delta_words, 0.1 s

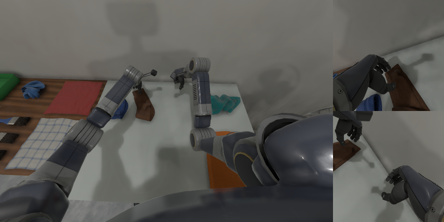R 71 528 527, -1 100 1, -42 -1 91, 36, tips 15 21 124, 21 72 125, 4 73 125, -13 73 122, -28 75 109. L -171 576 534, 1 100 -1, 36 -1 -93, 43, tips 15 -18 124, 21 -76 125, 4 -75 125, -13 -76 122, -28 -78 109. Base. Head -17 57. Camera 1431, 0 84 54, 100 0 0

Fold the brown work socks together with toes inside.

R right 0 close 1t500501500i500500500m500500500l500500500 L left 4 down 1 away 11 ccw 3 tipleft 1 close 1t500500500i500501500m500501500r500501500l500500500 B500500500
